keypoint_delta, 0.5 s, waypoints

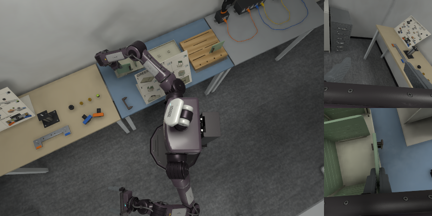R -289 1453 737, 32 94 10, 30 0 -95, 5. L -252 1227 -160, -90 42 11, -3 -33 94, 110. Base. Camera 2406, 2 96 27, 100 -2 0

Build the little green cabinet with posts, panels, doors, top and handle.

R501509500501501495498501505 L501500500 B500500500
